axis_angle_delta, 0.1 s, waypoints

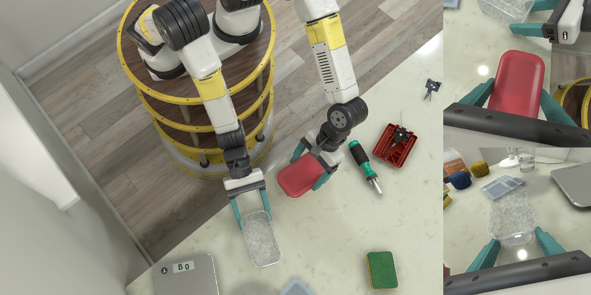R 723 -137 21, 81 -16 -57, -19 -98 0, 72. L 674 54 56, 8 -40 -91, -99 -13 -3, 91. Camera 991 -247 1257, -38 9 -92, 44 89 -9

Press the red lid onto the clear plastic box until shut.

right position: -0.4 -0.8 -0.1; rotation: 0.02 0.03 1.00 12.9; gripper: 6.8
left position: 1.4 -2.8 2.5; rotation: -0.59 0.46 0.66 2.3; gripper: 8.1
